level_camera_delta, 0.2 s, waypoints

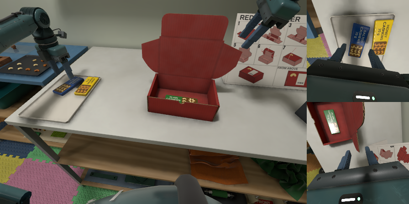R 284 149 446, -20 93 31, 20 -27 94, 44. L -386 319 523, 1 100 0, 92 -1 -40, 68. Base. Head 12 43. Camera 393, 0 68 73, 100 0 0

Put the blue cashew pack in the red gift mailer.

R500500500 L499536501500500500500 B500500500
